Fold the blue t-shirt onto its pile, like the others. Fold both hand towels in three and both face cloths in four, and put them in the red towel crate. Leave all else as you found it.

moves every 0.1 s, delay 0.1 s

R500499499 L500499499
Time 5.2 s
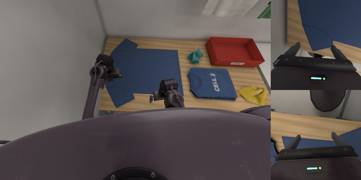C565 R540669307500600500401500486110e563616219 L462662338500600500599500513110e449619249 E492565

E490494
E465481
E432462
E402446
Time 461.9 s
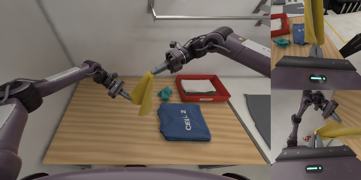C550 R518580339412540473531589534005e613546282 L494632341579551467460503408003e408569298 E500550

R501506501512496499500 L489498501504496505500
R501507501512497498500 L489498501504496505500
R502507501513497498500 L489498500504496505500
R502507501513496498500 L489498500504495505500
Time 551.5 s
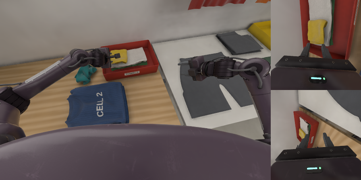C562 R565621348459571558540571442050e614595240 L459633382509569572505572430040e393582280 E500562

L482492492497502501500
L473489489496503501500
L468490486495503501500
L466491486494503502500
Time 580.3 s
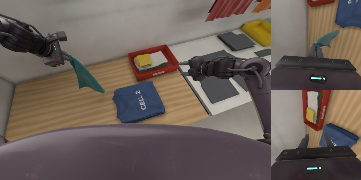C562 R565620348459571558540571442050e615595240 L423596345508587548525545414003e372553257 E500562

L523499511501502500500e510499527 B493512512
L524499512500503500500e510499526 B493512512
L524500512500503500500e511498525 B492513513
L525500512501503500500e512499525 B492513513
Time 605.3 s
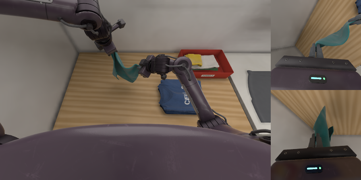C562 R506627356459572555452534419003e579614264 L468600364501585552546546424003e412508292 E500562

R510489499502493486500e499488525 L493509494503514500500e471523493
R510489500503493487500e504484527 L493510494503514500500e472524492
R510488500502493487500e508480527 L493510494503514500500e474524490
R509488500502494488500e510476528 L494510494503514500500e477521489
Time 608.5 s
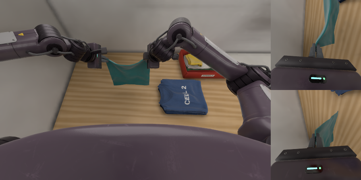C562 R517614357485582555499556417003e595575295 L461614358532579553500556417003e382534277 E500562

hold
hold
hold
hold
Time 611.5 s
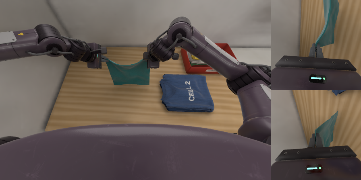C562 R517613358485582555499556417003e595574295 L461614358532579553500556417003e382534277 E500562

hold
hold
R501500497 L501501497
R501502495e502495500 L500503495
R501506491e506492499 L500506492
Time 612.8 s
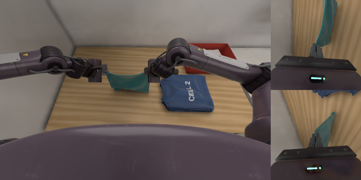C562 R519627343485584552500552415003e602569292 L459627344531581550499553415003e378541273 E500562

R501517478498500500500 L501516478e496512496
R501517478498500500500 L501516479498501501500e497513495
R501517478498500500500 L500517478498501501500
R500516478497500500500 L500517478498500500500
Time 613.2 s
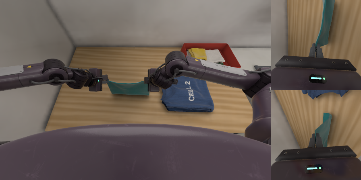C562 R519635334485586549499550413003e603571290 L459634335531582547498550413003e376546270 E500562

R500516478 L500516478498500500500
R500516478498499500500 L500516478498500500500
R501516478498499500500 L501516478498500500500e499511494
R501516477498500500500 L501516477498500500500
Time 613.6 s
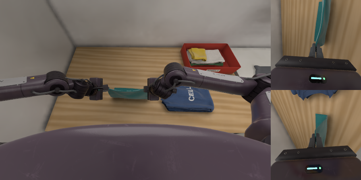C562 R519642324485587546500547412003e604575288 L459642325531584545499547412003e375549267 E500562

R501516477498500500500 L500516477498500500500
R501516478498500500500 L500516478498500500500
R501516477497500500500 L500516478497500500500e498509494
R500515478 L500515478
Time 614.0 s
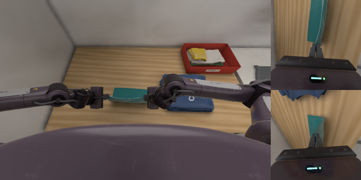C562 R519649315485589544500544410003e606579284 L459650316531585542499544410003e374553264 E500562

R500514479498500500500 L500514479498500500500
R500511482 L501511482498501500500
R501509486498500500500 L501509486
R501506491 L500506490499500500500
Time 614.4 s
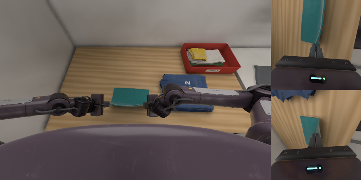C562 R518655307485590541499542409003e606582282 L459655308531586539499542409003e373556261 E500562

R501504494 L500503494e501505497
Le500504497
L500500498
L500500499
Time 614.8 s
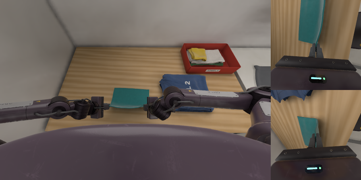C562 R518657305485590540499541409003e607582281 L459657306531587539499541409003e373557259 E500562

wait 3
L501499499
hold
hold
R501500501499500500500 L501499501499500500500
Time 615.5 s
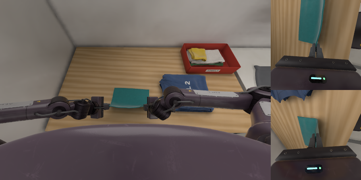C562 R519657305485590540499541409003e607582281 L459657306531587539499541409003e373558259 E500562

R502500504498500500500 L501499504497500500500
R502500507496500500500 L501500508495500500500
R502501510493499501500 L502501512494500501500
R502502514491500501500 L503502516492500501500
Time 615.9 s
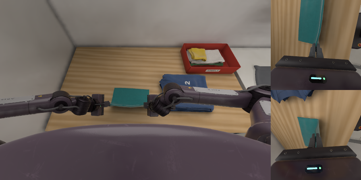C562 R519657308485592536499537407003e606582282 L459657309531588535499537407003e374557262 E500562

R503502516490500500500 L504502519490500500500
R503503517490500500500 L503503520489500500500
R504504518490500500500 L503504520489500500500
R503504518490500500500 L503504519490500500500
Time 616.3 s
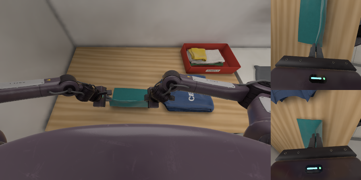C562 R520659315484596522499522402003e604581284 L460659317531593521499522403003e378558272 E500562

R503504517490500500500 L503504519491500501500
R503506517491500500500 L504506520491500501500
R504508518491500500500 L504508520491500500500e522502527
R504510518491500500500 L503509519491500500500e522502525
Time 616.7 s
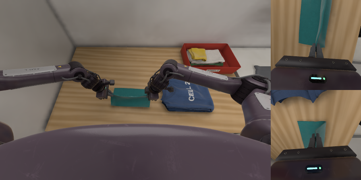C562 R521662323484598508499508400003e600580289 L462661327531595507499508400003e386559283 E500562

R503511517491500500500 L503510519491500500500e523505523
R502511517492500500500 L503512518492500500500e524507521
R503512516492500500500 L503513517492500500500
R503513515492500500500e477494516 L502513516492500501500
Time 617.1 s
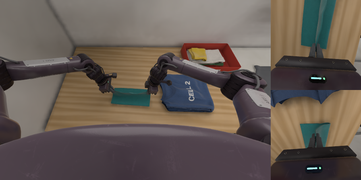C562 R522667332484599494500494400003e593580293 L463667335531595495499495400003e395560293 E500562

R503514514492500499500e473494517 L502513515492500501500
R503514515493500499500 L502514514492500501500
R502516513492500500500 L502516514492500501500
R502517511492500499500e459498513 L502517513493500501500
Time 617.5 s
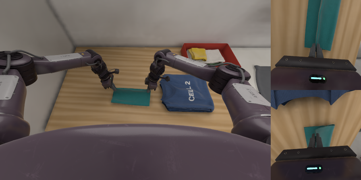C562 R524673338485597482500482402003e582579299 L464673342530594482499482402003e408564301 E500562

R502517509493500499500e454496513 L502517511493500501500
R502514508495500499500e453497510 L501514509494500501500
R502511506496500499500e451500505 L501511507496500501500
R501506504497500499500e456500500 L501507504498500500500
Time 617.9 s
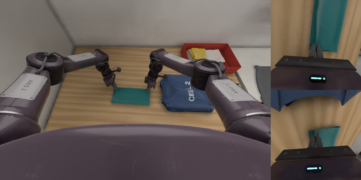C562 R524681343485595471500471404003e565578304 L465681347529592473499472404003e426571306 E500562

R501502501e467502499 L501503500498500500500
R501500499e480502498 L500500499
L500499498
hold
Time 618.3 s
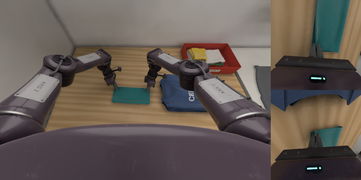C562 R524683345486594470499469405003e553578304 L465682349529591471499470405003e435574306 E500562

hold
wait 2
L500498496
L500498495
L499498495
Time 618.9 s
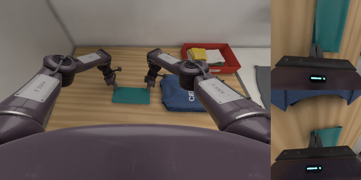C562 R524683345486594470499469405003e552578304 L465682349529591471499470405003e434574306 E500562

hold
hold
hold
R501497496500500500527 L500498497500500500527
R501496496 L500497497
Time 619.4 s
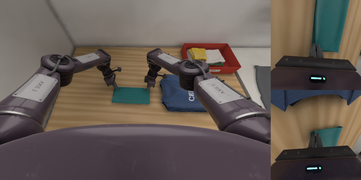C562 R524683345486594470499469405003e553578304 L464682349529591471499470405003e433573306 E500562

R501496496 L500497498
R501496496e498497501 L500497498
R501496497e498496502 L500496498
R502496497e497497501
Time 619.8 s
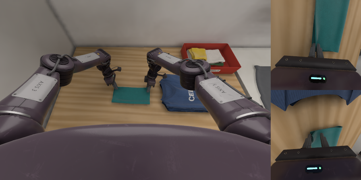C562 R524682345486594470499469405030e554578305 L465682349529591471499470405010e433573306 E500562

Re496499500
hold
hold
hold
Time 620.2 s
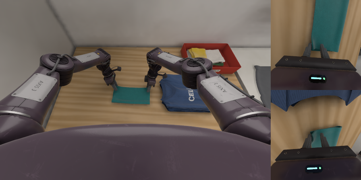C562 R524682345486594470499469405030e555577305 L464681349529591471499470405030e433573307 E500562

R502495494502500500500 L499494497503500501500
R503488495505500500500 L499487497506500501500
R504481498508500500500e541494499 L498482498508501501500
R503479499509500501500 L498480499509501502500
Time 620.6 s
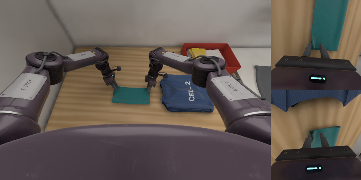C562 R525678344486596475499474403030e564575305 L464678348528593476499475403030e426570306 E500562

R503482499508500501500 L498482499508500502500
R501486499507500500500 L499486499506500501500
R500492499504500500500 L499492499504500500500
hold
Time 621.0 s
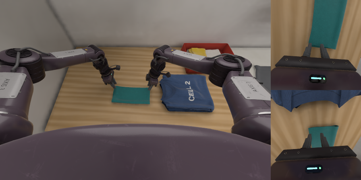C562 R526671345486598486499486401030e579572304 L463671349525596486499486401030e413564304 E500562

hold
hold
hold
R501499498
L501499499
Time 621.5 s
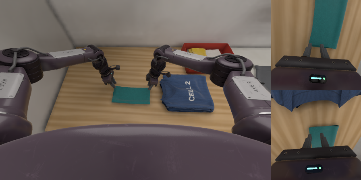C562 R526671345486598486499486401030e580572303 L463671349526596487499487401030e412564303 E500562

R501499497 L501499500
hold
hold
R500499499
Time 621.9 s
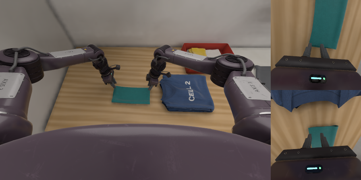C562 R526671344486598486499486401030e580572303 L463671349526596487499487401030e412564303 E500562

hold
R502496498502498500520 L502498498500503501515
R507491497504496500500 L504497496501508501500
R512488497505494500500 L507495494502511502500
R513487496506493500500 L508495493502512502500
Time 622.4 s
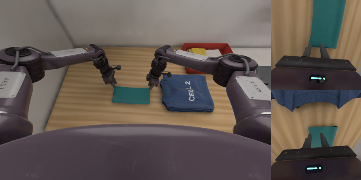C562 R527669344486598489502489401030e583571302 L464670349524596486493487401030e414563304 E500562

R513487496507492500500 L510495493502513502500
R512487496507492500500 L509496493502514503500
R512486496507491500500 L509496493502515503500
R513486497507491500500 L510496494502516502500
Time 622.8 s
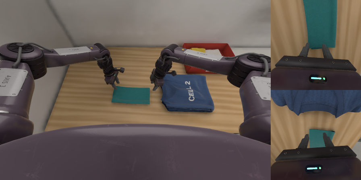C562 R532664343487599497514499401050e592567299 L468669347518597485474490404045e417561306 E500562

R513486496507491500500 L510497493502516502500
R513487496508491501500 L511498492502516503500
R512487496508491501500 L512497493502516503500
R512488495508490500500 L511497493502517503500
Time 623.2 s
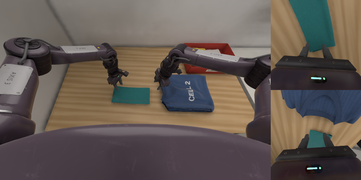C562 R538658342487599507528510405050e602563294 L472668344510598484452491413045e422559308 E500562

R511489496508490500500 L511499493502517502500
R511489496507490501500 L512499493503517502500e520494506
R510490497505489501500 L513499493503517502500
R509491497504489501500 L513500492502518502500
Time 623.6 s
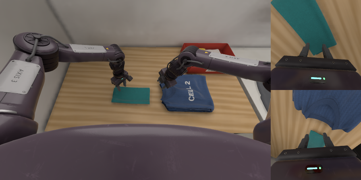C562 R543653341484597516542521412050e610560287 L478667341502599486431492428045e429556310 E500562

R509491496504489502500 L512502492502518502500
R509491496504489502500 L512502493502517502500
R508491496504489502500 L513502493502517501500
R507492496504489502500 L513502493502517501500
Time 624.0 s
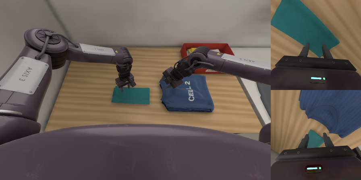C562 R548650339479596519556528422050e616557281 L484668339496599489414491449045e437555311 E500562

R507492496504489501500 L513503494502516501500
R507493497503490501500 L513504494502516501500
R506494497503490502500 L512504494502515502500
R505494497504490502500 L512504494502515502500
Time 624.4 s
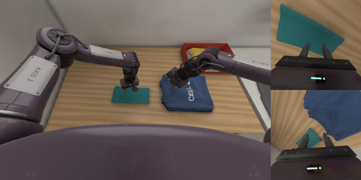C562 R551647338473594520567533434050e620556275 L490670336492599494404490473045e444554312 E500562

R505495497503491501500 L512504494502514501500
R505496497503491501500 L511505494501514501500
R504496497503492501500 L510505495501513501500e514508498
R503497497503492501500 L510504495502512501500e512508498
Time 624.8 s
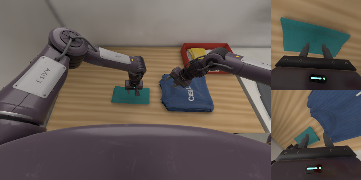C562 R554645338468592521575538446050e622555270 L495672334488599498401488494045e451555312 E500562

R501497498502494501500 L507503496501509501500
L503501497500504500500
hold
hold
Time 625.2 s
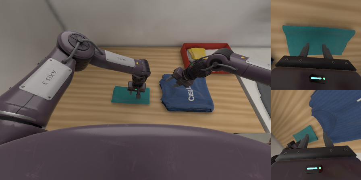C562 R555644337465591521579541454050e623554268 L499674333487599501401487507045e454557311 E500562

hold
hold
L499499499
R498500499 L498500500
hold
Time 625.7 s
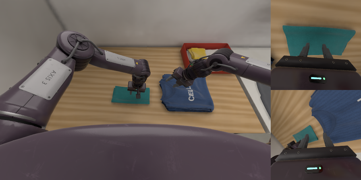C562 R555644337465591521579541454050e623554268 L499674333487599501401487507045e454557311 E500562

hold
hold
B500497500
B501486500
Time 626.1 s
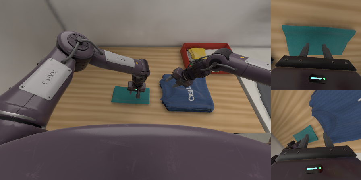C562 R555644337465591521579540454050e623554268 L498674333487599501401487507045e454557311 E500562

B502473500
L503499499 B502463500
B502460499
B502463499
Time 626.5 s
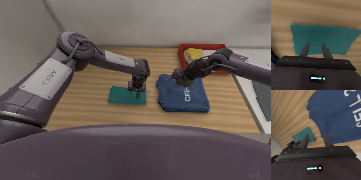C562 R556644337466592521579540454050e625554268 L500674333488599501401488507045e456557311 E500562

B502471500
B501485501
hold
hold
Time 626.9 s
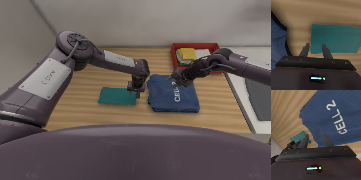C562 R553644337465591521578541454050e620554269 L496674333487599501401487507045e450556311 E500562

hold
hold
R506501499500500501500
hold
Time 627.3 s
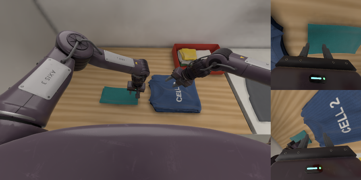C562 R555644337466592521579540454050e625554268 L499674333488599501401488507045e456557311 E500562

hold
hold
hold
L499500499
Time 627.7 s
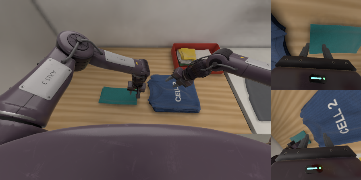C562 R554644337465591521579541454050e623554268 L498674333487599501401487507045e453557311 E500562

L501503498
L502507497
L502509497
L501510498e503513497
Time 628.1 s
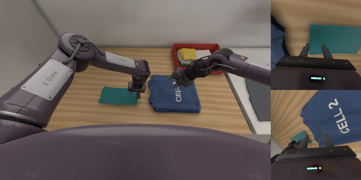C562 R555644337465591521579541454050e623554268 L499676333487599501401487507045e455558311 E500562

L500511499e501515496
L500511498e502515496
L500510498e503514496
L500510499e503513496
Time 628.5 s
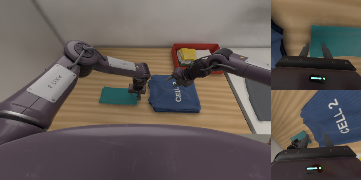C562 R555644337465591521579541454050e623554268 L500681333487599501401487507045e456564309 E500562

L500510499e501512495
L499509498
hold
L499501499
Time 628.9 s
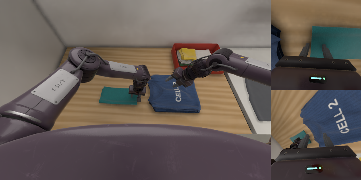C562 R555644337465591521579541454050e623554268 L500685333487599501401487507044e456569308 E500562

hold
hold
L499502499500500499497
hold
hold
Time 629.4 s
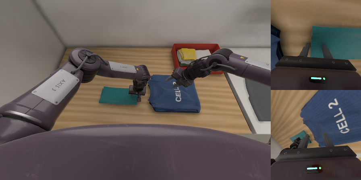C562 R555644338465591521579541454050e623554269 L500685333488599501401488507044e456569308 E500562

hold
L498501499500500500497
hold
L499501499500500500497
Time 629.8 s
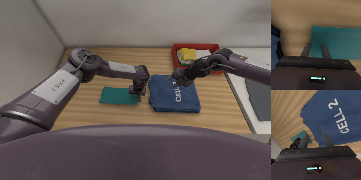C562 R555644338465591521579541454050e623554269 L500685333488599501401488507039e456569308 E500562

hold
L499501499500500500497
hold
L500501498500500499497
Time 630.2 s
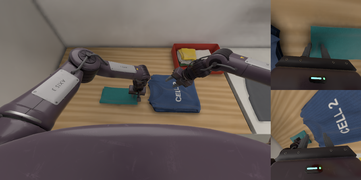C562 R555644337465591521579541454050e623554269 L500685333488599501401488507033e456569308 E500562

hold
L500501499500500499497
hold
L500501498500500500497
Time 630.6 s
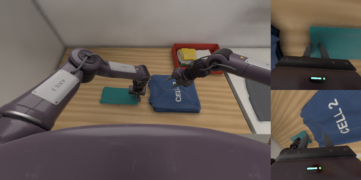C562 R555644337465591521579541454050e623554269 L500685333488599501401488507029e456569308 E500562

hold
L500501498500500499497
hold
L500502498500500499497
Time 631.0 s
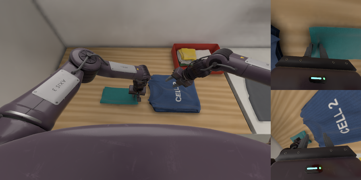C562 R555644337465591521579541454050e623554269 L500685333487599501401487507024e456569308 E500562

hold
L500501498500500499497
hold
L500502499500500499497
